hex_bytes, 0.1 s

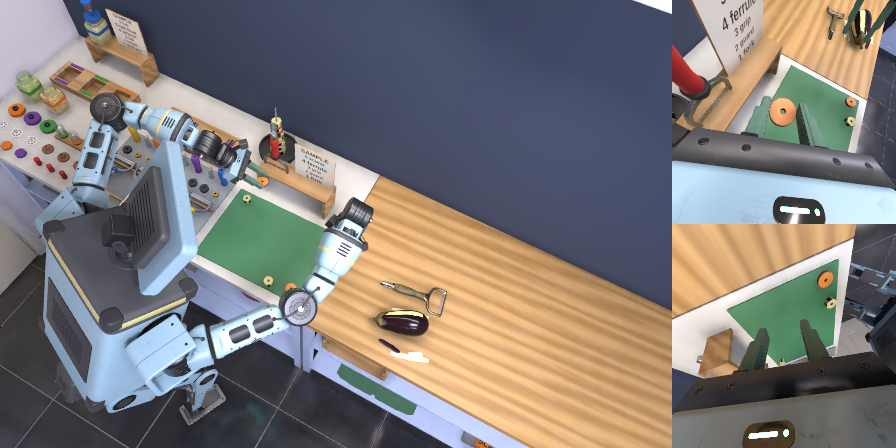R 52 1431 737, -37 93 4, -53 -18 -83, 44. L -167 1395 937, 75 64 -15, -19 -1 -98, 36. Base. Camera 1612, 5 87 49, 100 -5 0

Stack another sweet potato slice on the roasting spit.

8008008008008008009968137307278497F97BAB79800800800
